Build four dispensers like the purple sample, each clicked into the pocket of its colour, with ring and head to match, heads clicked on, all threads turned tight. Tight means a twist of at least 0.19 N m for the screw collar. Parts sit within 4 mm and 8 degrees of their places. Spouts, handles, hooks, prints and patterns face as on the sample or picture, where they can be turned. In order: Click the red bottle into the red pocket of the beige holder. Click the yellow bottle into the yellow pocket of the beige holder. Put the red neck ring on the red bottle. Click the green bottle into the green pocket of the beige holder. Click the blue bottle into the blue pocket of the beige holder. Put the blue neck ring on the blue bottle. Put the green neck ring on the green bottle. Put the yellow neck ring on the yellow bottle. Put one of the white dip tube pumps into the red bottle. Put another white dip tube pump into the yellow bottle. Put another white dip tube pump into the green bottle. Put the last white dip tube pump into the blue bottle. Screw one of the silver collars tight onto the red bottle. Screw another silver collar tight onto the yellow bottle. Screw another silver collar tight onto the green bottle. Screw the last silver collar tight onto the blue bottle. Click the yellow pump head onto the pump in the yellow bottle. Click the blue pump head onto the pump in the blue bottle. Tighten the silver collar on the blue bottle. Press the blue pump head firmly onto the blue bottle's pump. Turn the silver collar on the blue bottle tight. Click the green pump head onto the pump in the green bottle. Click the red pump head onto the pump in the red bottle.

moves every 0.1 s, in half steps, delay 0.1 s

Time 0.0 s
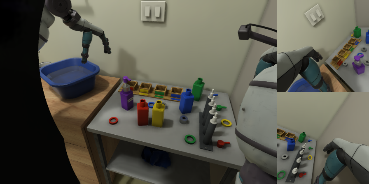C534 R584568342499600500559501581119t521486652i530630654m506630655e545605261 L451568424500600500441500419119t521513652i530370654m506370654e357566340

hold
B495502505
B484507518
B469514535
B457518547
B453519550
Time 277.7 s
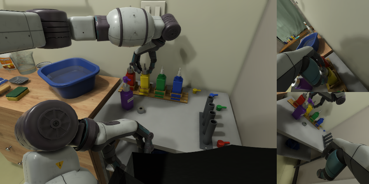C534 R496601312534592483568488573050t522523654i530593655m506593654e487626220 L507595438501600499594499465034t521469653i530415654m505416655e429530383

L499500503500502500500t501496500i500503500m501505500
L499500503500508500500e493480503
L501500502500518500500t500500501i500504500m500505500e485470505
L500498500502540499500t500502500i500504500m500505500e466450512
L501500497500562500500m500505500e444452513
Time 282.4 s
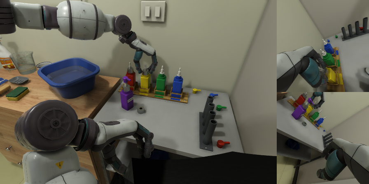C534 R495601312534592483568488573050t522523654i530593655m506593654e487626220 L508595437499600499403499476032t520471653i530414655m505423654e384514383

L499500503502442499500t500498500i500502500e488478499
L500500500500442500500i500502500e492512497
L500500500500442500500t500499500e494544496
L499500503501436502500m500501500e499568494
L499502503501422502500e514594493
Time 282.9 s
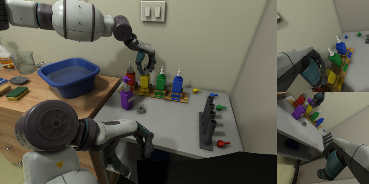C534 R496601312534592483568488573050t522523654i530593655m506593654e487626220 L508595437500600498424499435030t521469653i530416655m505422654e382515383

L499500503502412499500e534592493
L497502504503412501500
L498498505503426501500
L500502500501456502500m500498500
Lm500497500
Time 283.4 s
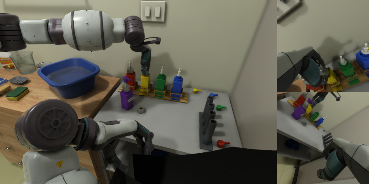C534 R496601312534592483568488573050t522523654i530593655m506593654e487626219 L508595438502600499488500401029t521469653i530416655m505423654e392533382

Lm500496500
hold
hold
hold
hold
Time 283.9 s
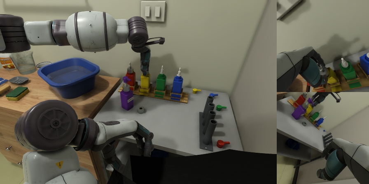C534 R496601312534592483568488573050t522523654i530593655m506593654e487626219 L507595438501600500491500400031t521469653i530416655m505419654e392533382

hold
hold
L505500497
L509500496
L509500496
Lm500497501
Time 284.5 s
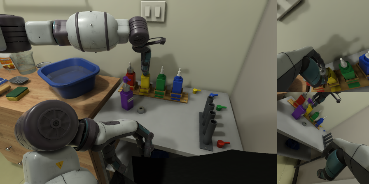C534 R496601312534592483568488573050t522523654i530593655m506593654e487626219 L509595437501600500491500400031t521469653i530416655m505419654e393533382

Li500499500m500496501
hold
hold
hold
Lt500499500i500502500m501502500
Lt500495500i500505500m501505500
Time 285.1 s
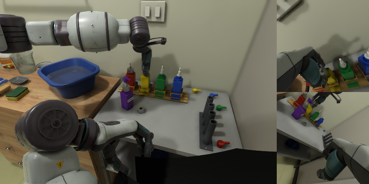C534 R496601312534592483568488573050t522523654i530593655m506593654e487626219 L509595437501600500491500400033t521469653i530415655m505416654e393533382

hold
L500500500500502500500i500505500m500505500
L500500500500508500500t501497499i500502499m500501499
L500500500500516500500t501489497i500507498m500503498
L498500501500532500500t502480494i500511496m500505497
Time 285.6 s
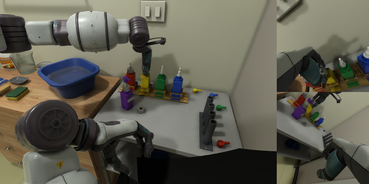C534 R496601312534592483568488573050t522523654i530593655m506593654e487626219 L509595437501600500487500401027t521467653i530419655m506419655e393533382

L500500500500546500500t502479494i500513496m500507498e465488497
L498500501500554500500i499514496
L498498501500556500500
L498498501500556500500
L498498501499556498500e472488498
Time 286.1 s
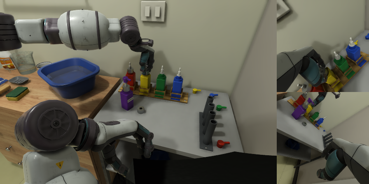C534 R496601312534592483568488573050t522523654i530593655m506593654e487626219 L509595437499600500443499418024t521465652i530420654m505421654e384530381

L500498500499556498500
L498498501499556498500
L500498500499556498500
L500498500499556498500
L500498500499556498500e510500502
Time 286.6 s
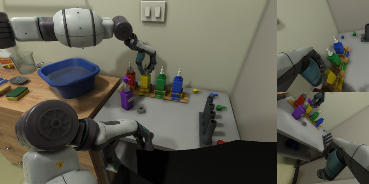C534 R496601312534592483568488573050t522523654i530593655m506593654e487626220 L508595437499600500411499455024t521465652i529420654m505421654e381529381

L500498500500556500500
L500498500500558500500
L500500500500558500500
L500500500497556499500t498480494
L500500500498552501500
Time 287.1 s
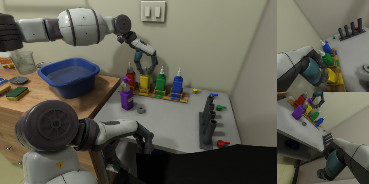C534 R496601312534592483568488573050t522523654i530593655m506593654e487626220 L508595437500600501400500499023t525464653i529421654m505421654e386532381

L500500500498534501500
L502500499500516500500t494481494
L502498499500504500500
L500500500500498500500
hold
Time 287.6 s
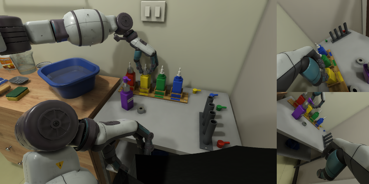C534 R495601312534592483568488573050t522523654i530593655m506593654e487626220 L508595436500600500402500518022t526464653i529421654m505421654e391534382

Lt492481494
hold
hold
L500500500500494500500t494487496i500509497m501504498
L501500502500484500500t498496499i500503499m500501499
L501498502500480500500t500501500i500499500m500499500
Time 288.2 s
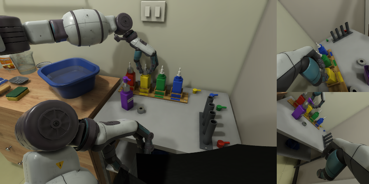C534 R496601312534592483568488573050t522523654i530593655m506593654e487626220 L508595436500600500401500511023t525465653i529421654m505421654e390534382

L501498502500480500500
L501500502500484500500i500499500
L501500502500488500500t500501500i500499500m500499500
L498500501500492500500t500502500i500498500m500498500
Li500497500m500498500
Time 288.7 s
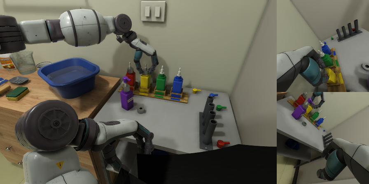C534 R496601312534592483568488573050t522523654i530593655m506593654e487626220 L508595437500600500400500499027t526467653i529419654m505419654e387533381

L500500500500498500500
L500500500t500499500i500499500
Lt498500500i500499500m500498500
Lt497500500
Lt496500500i500501500m501502500
Lt497496500i500504500m501505500
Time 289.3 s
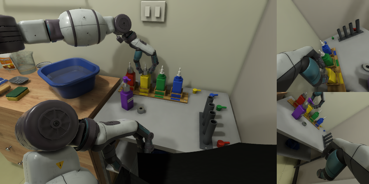C534 R496601312534592483568488573050t522523654i530593655m506593654e487626220 L508595437500600500400500497031t524468653i529416654m505416654e387533381

hold
Li501504500m500505500
L500500500500498500500t500494499i500503499m500502499
L500500500500490500500t502480494i500512496m500506497
L500500500500482500500t504466488i499520493m501510495e487488500
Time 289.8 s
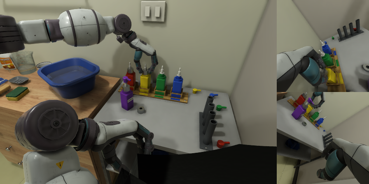C534 R496601312534592483568488573050t522523654i530593655m506593654e487626220 L508595437500600500400500496026t522466653i530420654m506420655e386533381

L500500500500480500500t504463486i500522492m501512495
L502498499500484500500i499523492m501513495
L501500497500490500500
L500500500
hold
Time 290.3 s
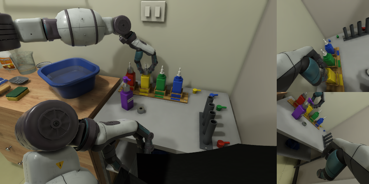C534 R496601312534592483568488573050t522523654i530593655m506593654e487626220 L508595437499600500402499483022t522463653i529420654m506421654e384531381

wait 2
L500504500
L500510500
L500514500
L500518500
L500522500
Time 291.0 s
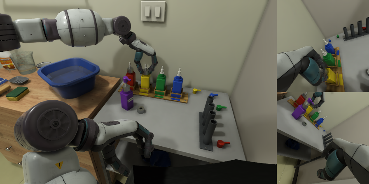C534 R495601312534592483568488573050t522523654i530593655m506593654e487626220 L508596437500600500402500483022t522463653i529420654m506421654e384531381

L498526501
L498526501
hold
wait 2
L501520502
L500514500
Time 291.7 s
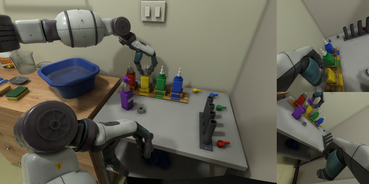C534 R495601312534592483568488573050t522523654i530593655m506593654e487626219 L508596437500600500402500483022t522464653i529421654m506422653e384532381

L500510500
L500508500
L500506500
hold
hold
L500502500500500500500
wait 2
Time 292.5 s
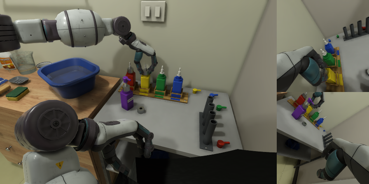C534 R496601312534592483568488573050t522523654i530593655m506593654e487626220 L508596437500600500402500483022t522464653i529421654m506421654e384532381

hold
L500500500
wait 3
L500504500t502474491i500516495m500509497
L500508500t501492498i500505499m500503499
Lt500501500i500499500m500499500
hold
Li500499500m501499500
Lt500501500i500499500m500499500
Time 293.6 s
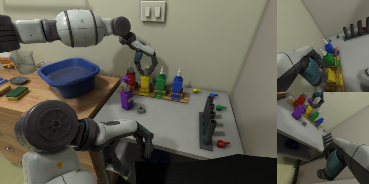C534 R496601312534592483568488573050t522523654i530593655m506593654e487626220 L508596437500600500402500483026t522466653i529419654m505420654e384532381

Lt500503500i500497500m500497500
Lt500507500i500492500m500492500
Lt500507500i500491500m500491500
Lt500504500i500495500m500495500
Li501499500
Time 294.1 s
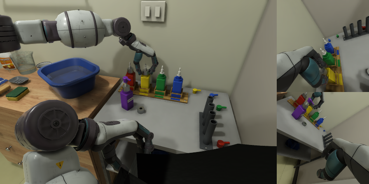C534 R496601312534592483568488573050t522523654i530593655m506593654e487626220 L508597437500600500402500483039t522472653i529412654m506413654e384532381

hold
L500498500t499500500i500501500
L500486500
L500470500
L499448498500496500500
L500436491500490500500
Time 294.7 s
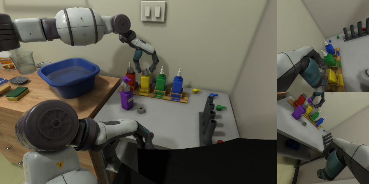C534 R496601312534592483568488573050t522523654i530593655m506593654e487626220 L508593437500600500402500482042t521473653i529411654m506411654e383531381

L505450469500484500500
L512478446500478500500e477476498
L518506425498472501500
L518512421500466500500
L517524419500462500500
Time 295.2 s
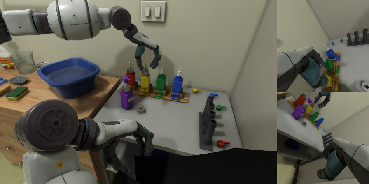C534 R496601312534592483568488573050t522523654i530593655m506593654e487626220 L510585425500600500407500464042t521473653i529411654m506411654e379525381

L511528422500462500500
L505532427499462498500
L496536431499462498500e497524495
L487542435500462500500e497526495
L481544441498462501500
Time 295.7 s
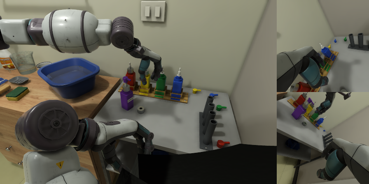C534 R496601312534592483568488573050t522523654i530593655m506593654e487626220 L512593405500600500424500435042t521473653i529411654m506411654e376530379

L472554445498462501500
L465560455500462500500
L461568465500466500500
L466568479500472500500e493536486
L478556491498480501500e500524491
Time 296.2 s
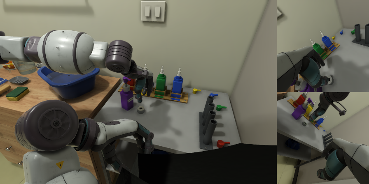C534 R495601312534592483568488573050t522523654i530593655m506593654e487626220 L503610393501600500451500413042t521473653i529411654m506411654e374542375

L491540495499488503500
L497526499501494502500
L500514500
L500502500500500500500
hold
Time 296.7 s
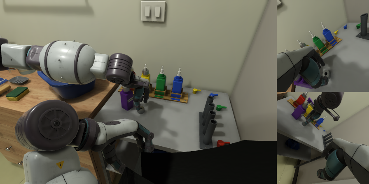C534 R496601312534592483568488573050t522523654i530593655m506593654e487626220 L501616393500600500456500410042t521473653i529411654m506411654e374545374

hold
hold
L500508500
L499516498
L497522499498500501500
L499520498
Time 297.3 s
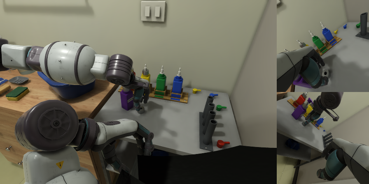C534 R496601312534592483568488573050t522523654i530593655m506593654e487626220 L501617392500600500456500410042t521473653i529411654m506411654e374546374

L499522498
L499524498
L500518500
L501512502
hold
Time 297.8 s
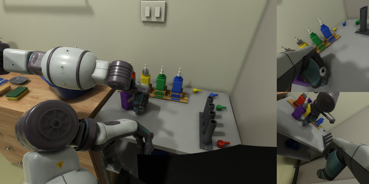C534 R496601312534592483568488573050t522523654i530593655m506593654e487626220 L501623392500600499456499410042t521473653i529411654m506411654e375549373

hold
hold
Lt500499500m500501500
Lt500496500i500504500m500504500
hold
Lt500496500m500504500
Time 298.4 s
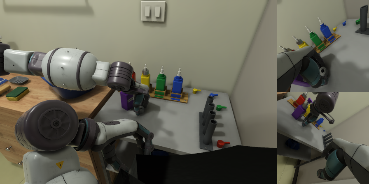C534 R496601312534592483568488573050t522523654i530593655m506593654e487626220 L501623392500600499456499410036t521470653i529414654m506414654e375549373

Lt500497500i500504500m500504500
Lt500497500m500504500
Lt500497500i500504500m500504500
Lt500497500i500504500m500504500
Lt500501500i500499500m500504500
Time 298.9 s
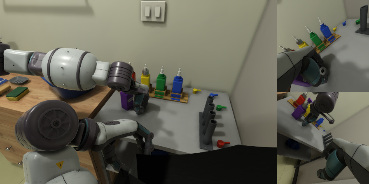C534 R496601312534592483568488573050t522523654i530593655m506593654e487626220 L501623392500600499456499410028t521467653i529418654m506419654e375549373

Lm500504500
Lm500501500
Lt500494499i500504500m500499500
L500498500t501492499m500499500
L500486500e501486506
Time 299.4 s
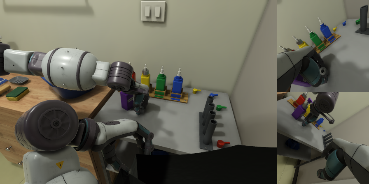C534 R496601312534592483568488573050t522523654i530593655m506593654e487626220 L501623392500600499456499410027t521467653i529418654m506421654e375549373

L500468500i500504499m500502499
L503440505t500493499i500506498m500503499
L507418510
L517400523t501492498i500506498e511454519
L525400535t501491498e522448523
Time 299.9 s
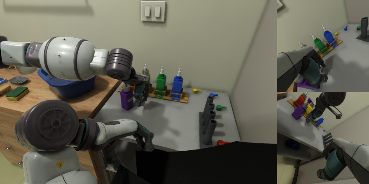C534 R496601312534592483568488573050t522523654i530593655m506593654e487626220 L502609394500600499456499410025t521466653i530419654m505422654e375544375

L537404549t501489498i500507499m501504499e533452524
L544416559e542460522
L550426567i500508498e550464521
L555432574t501489497e555466518
L559440578e561472517
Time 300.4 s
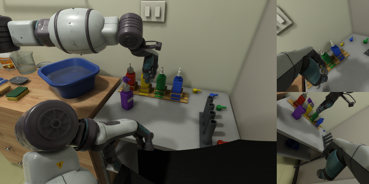C534 R496601312534592483568488573050t522523654i530593655m506593654e487626220 L513587408500600499456499410024t521465653i530420655m506422654e383532381

L560448580t501488497e565476516
L557462577t501487497m500505498e561480513
L550472569i499508498e557484508
L537494551
L523508534
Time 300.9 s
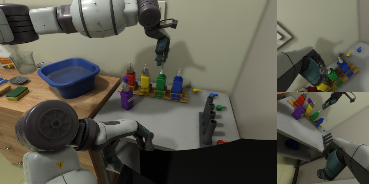C534 R496601312534592483568488573050t522523654i530593655m506593654e487626220 L527577427499600498456498410024t521465653i530420654m506422654e400526384

L510514515
L503510505
hold
L499502498
hold
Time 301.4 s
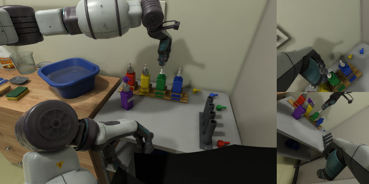C534 R496601312534592483568488573050t522523654i530593655m506593654e487626220 L529579430500600499456499410024t521465653i529419654m506422654e404527384

hold
L500506500504500498500
L500510500
L500522500504500498500
L500528500
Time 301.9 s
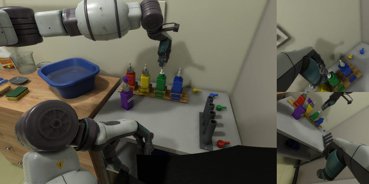C534 R496601312534592483568488573050t522523654i530593655m506593654e487626220 L529580430501600501456501410024t521465653i529419654m506422654e403528384

L500538500
L500538500e499512498
L500542500
L500538500
L500528500
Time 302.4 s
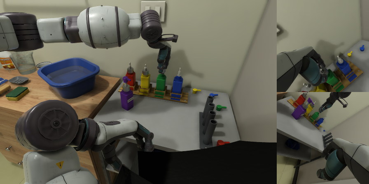C534 R496601312534592483568488573050t522523654i530593655m506593654e487626220 L529591430501600502456502410024t521465653i529419654m506422654e403533383

L500516500
hold
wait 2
L500500500
L500504500
L500508500
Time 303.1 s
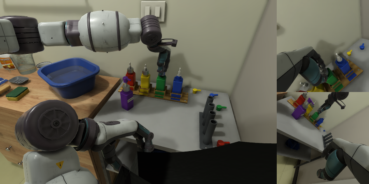C534 R496601312534592483568488573050t522523654i530593655m506593654e487626220 L529593430501600502456502410024t521465653i529419654m506422654e403534383

L500510500
L500500500t502488497
hold
hold
L500500500
